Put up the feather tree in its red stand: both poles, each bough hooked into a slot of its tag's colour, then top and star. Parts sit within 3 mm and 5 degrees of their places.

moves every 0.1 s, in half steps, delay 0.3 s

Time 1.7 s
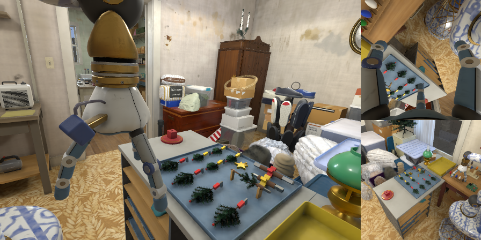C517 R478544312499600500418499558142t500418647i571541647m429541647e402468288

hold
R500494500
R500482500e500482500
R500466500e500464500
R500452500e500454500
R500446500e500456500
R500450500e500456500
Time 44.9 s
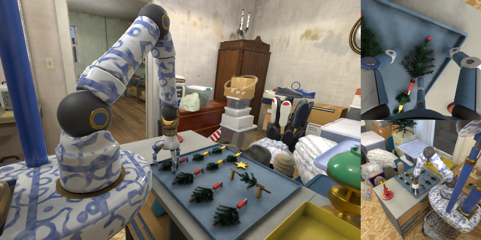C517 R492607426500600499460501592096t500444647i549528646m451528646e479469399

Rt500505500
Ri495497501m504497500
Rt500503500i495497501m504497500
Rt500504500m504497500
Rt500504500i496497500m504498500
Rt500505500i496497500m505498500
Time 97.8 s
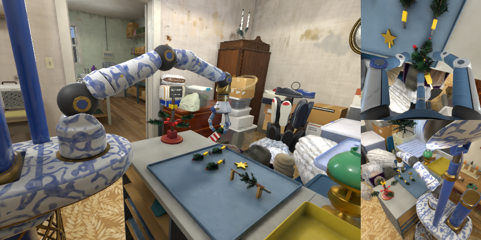C517 R554573467505600494462508592057t500465646i532518646m468518646e483492431

R431434579492412496500
R431436579491412494500
R430440577488412494500
R429446573488414494500
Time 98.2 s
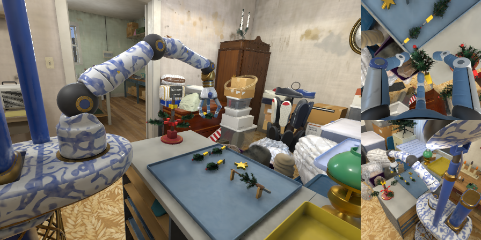C517 R540559484512599493414514549057t500465646i532518646m468519646e473483435

R435454564488422494500
R441466552490436493500
R458480537492454496500
R472488523495472496500
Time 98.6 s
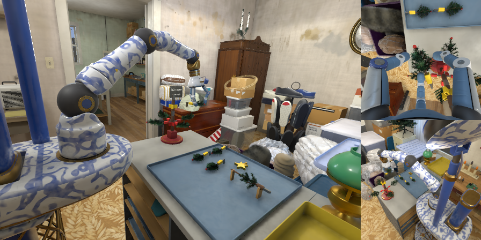C517 R526546500521598496403520487057t500465646i532518646m468519646e464477438

R489494508499488498500
R497498502500496500500
hold
Ri491496498m510497498
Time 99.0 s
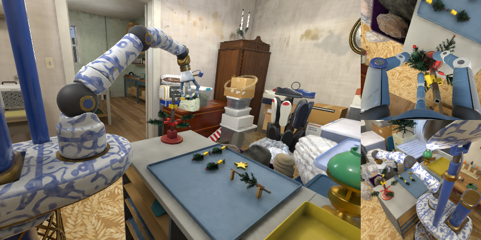C517 R516541508526597498415522452057t500465646i532518646m468519646e459476439

R499500498
R497506495
R493510493
R494510495
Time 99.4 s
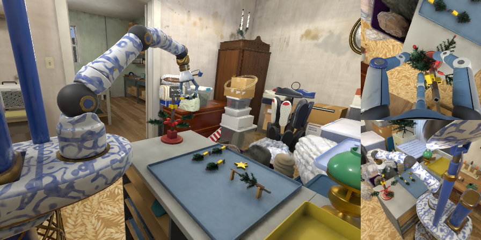C517 R516541509526597499416522450057t500465646i532518646m468519646e459475439

R494508499
R497508502
R497510502
R497512500e492498506
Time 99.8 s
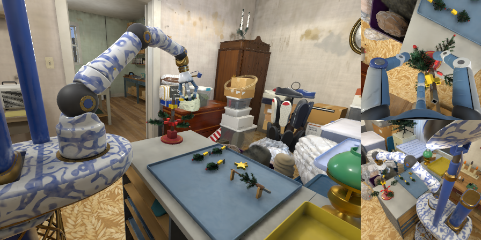C517 R515543508526597499416522451057t500465646i532518646m468519646e458474439

R497512500e493498505
hold
R502502499
hold
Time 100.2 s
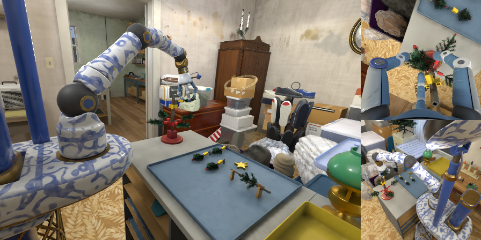C517 R514545508526597499416522451057t500465646i532518646m468519646e458474439

hold
R500510500
R500520500
R500522500
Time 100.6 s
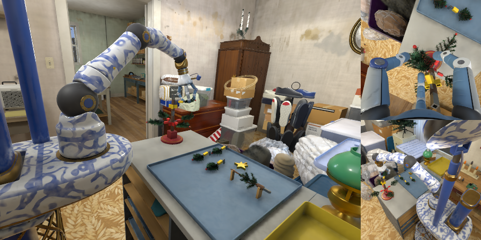C517 R514546508526597499416522451057t500465646i532518646m468519646e457474439

R500516500t500504499i493497498m507497498
R500508500t500501500i497499500m502499500
Rt500499500i501500500m499500500
Rt500499500i501501500m499501500
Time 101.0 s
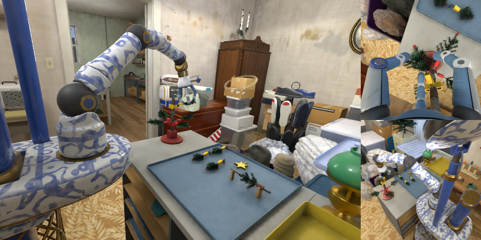C517 R514550508526597499416522451057t500465646i532518646m468519646e458475440

Rt500498500i501501500m498501500
Rt500497500i502501500m498501500
Rt500496500i503502500m497502500
Rt500496500i502501500m498501500
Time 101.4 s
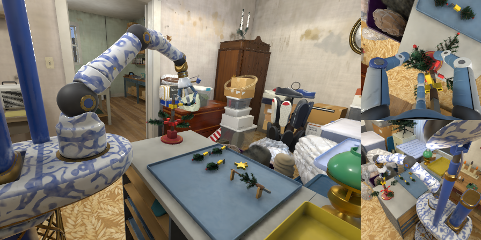C517 R514550508526597499416522451060t500464646i534519647m467520646e458475440

Rt500497500
hold
hold
Rt500499500
hold
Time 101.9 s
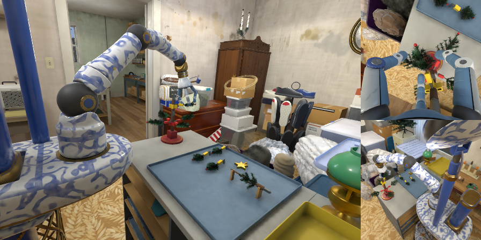C517 R514550508526597499416522451066t500460646i536521647m464521646e458475440

Rm499500500
hold
R502498499t500497500i503502500m497501500
R502486499t500495500i504503500m496502500
R503470500
R507450500503504500500
R518442497507512503500t500500501i501500500
R541454495516532508500
R563480495524554513500t500501500
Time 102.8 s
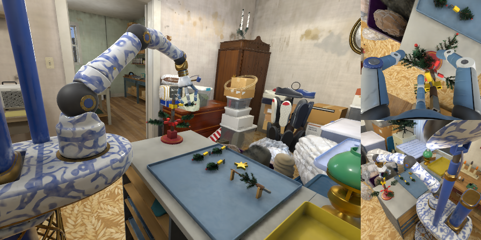C517 R514547508526597499416522451075t500454646i539523647m461522646e458475440

R582516484526572516500
R587544467524582517500
R582572449519582516500
R571590437510576515500
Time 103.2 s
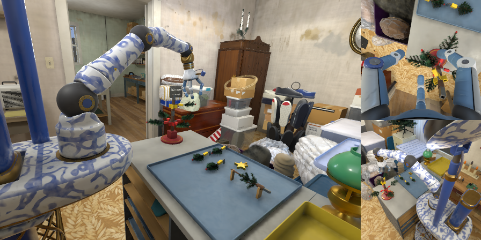C517 R522539508521598504406521473076t500454647i540523647m460523646e463477439

R556600431503568515500
R548604426499562513500
R543606425495556511500
R540606425496554508500
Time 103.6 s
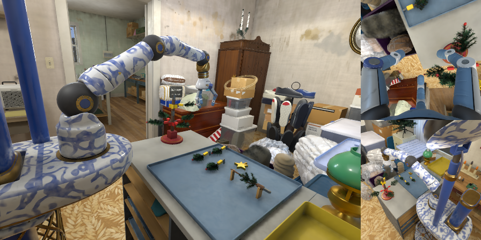C517 R538552498512599507405510531076t500454646i540523647m460523646e474485436

R538606426497556510500
R538600429499554508500
R530578442499542506500e527542493
R521552461501530504500
